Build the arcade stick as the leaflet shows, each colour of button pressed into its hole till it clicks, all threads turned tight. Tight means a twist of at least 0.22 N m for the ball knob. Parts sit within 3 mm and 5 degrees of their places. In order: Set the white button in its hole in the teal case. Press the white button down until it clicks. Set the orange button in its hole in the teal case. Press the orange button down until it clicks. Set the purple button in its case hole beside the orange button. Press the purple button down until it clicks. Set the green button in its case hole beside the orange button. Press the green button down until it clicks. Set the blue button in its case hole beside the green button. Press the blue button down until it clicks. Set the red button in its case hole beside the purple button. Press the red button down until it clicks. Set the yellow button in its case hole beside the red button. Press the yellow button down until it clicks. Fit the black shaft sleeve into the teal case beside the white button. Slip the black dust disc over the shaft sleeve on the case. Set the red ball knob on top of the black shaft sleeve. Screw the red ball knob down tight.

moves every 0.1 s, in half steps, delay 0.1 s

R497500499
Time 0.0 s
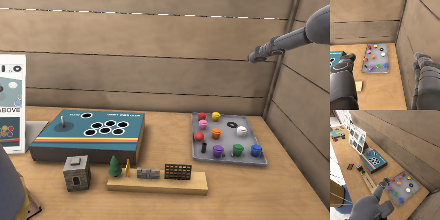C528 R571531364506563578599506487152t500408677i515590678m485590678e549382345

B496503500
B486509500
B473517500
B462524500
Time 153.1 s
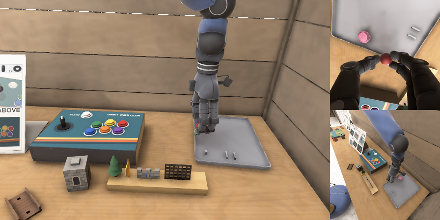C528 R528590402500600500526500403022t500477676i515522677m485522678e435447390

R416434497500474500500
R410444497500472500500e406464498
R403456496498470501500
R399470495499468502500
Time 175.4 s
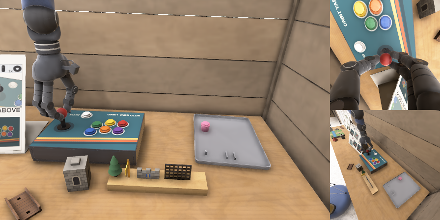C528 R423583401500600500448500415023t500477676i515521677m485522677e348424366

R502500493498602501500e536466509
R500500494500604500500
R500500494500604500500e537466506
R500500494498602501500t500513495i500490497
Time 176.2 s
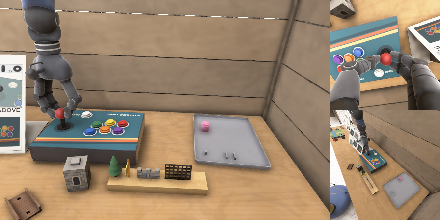C528 R423583400500600500412500547022t500477676i515522678m485522677e364409368

R499500496500586500500t500503499i500497499m500498499
R499500496500566500500t500499500i500501500m500501500
R499502496500538500500t500498500i500502500m500502500
R499502496500514500500t500497500i500503500m500503500
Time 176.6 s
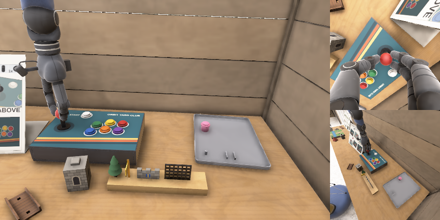C528 R423583400500600500445500583026t500475676i515524678m485524677e369406369

R499500498t500497500i500503500m500503500
Ri500503500
R499500498500492500500m500501500
R499500498500458500500t500498500i500502500
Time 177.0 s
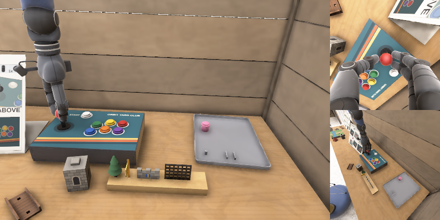C528 R423584400500600500444500583032t500472676i515527678m485527677e369406369

R501498498500420500500m500501500e473524499
R499500498500400500500t500498500m500501501
R502500499502398499500m500501501
R500500500500398500500
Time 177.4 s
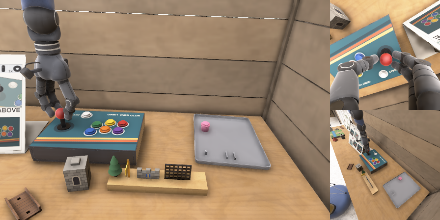C528 R423584400500600500405500531035t500470676i515528678m485528678e361412368

R501500498500398500500e468534499
R499500498501396502500
R499498498501396502500
R499498498500398500500
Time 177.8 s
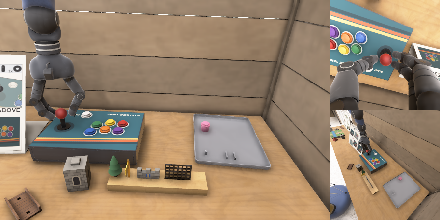C528 R423583400500600499410500457035t500470676i515528678m485528678e354419367

R499500498502398499500
R499500498502398501500e475536499
R499500498501398502500
R499500498500398500500
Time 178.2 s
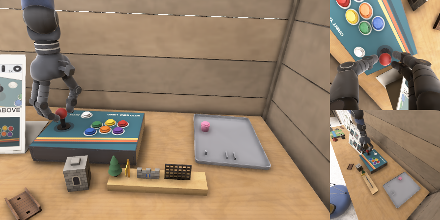C528 R423583400500600500463500407035t500470676i515528678m485528678e347426366

R498500499502396499500e474536495
R498500499502396499500
R499500498500400500500
R499500496500402500500e485536498
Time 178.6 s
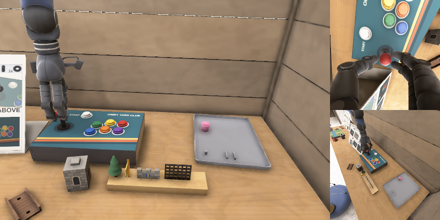C528 R422584400501600500537499407035t500470676i515528678m485528678e340434365

R499500496501402502500
R501500496501402502500
R499500498500402500500e480534495
R497500497502402499500
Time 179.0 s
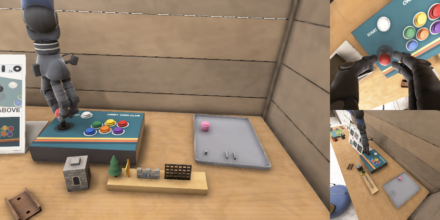C528 R422583400500600500589499455035t500470676i515528678m485528678e336441363

R499500496502402501500
R501500496501402502500e489530499
R501500498500402500500
R499500496500402500500
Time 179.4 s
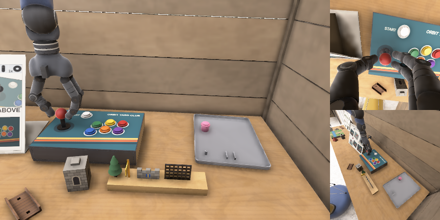C528 R422583400500600500597500525035t500470676i515528678m485528678e333448362

R501500496500402500500e489532497
R501500496500402500500
R501500498500402500500
R501500498500404500500t500502500i500498500m500497500e493528498
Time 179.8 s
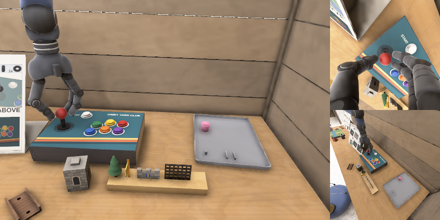C528 R422584400500600500556500583035t500470676i515528678m485528678e330455361

R501500498501414502500t500504500i500495500m500495500
R501500496501430502500t500504500m500495500
R501500498500456500500t500504500i500495500m500495500
Rt500501500i500499500m500499500
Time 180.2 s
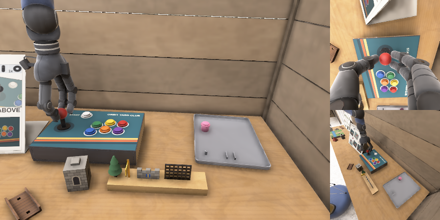C528 R422584400500600500508500600027t500473677i515524678m485523678e329459361

Rt500509497i500494498m500494498
R499500496500504500500t500517493i500488495m500488495
R499500496500532500500t500520492i500487495m500486495
R499498498500570500500t500520493i500487496m500486495e510476506
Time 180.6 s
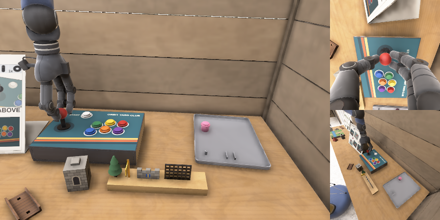C528 R422584400500600499515501599023t500476676i515521677m485521677e329459361

R499498498500594500500i500487496m500485495
R499498498502600499500
R499498498500598500500t500518493m500486495e510468506
R499498498500598500500t500517493i500488496m500487495
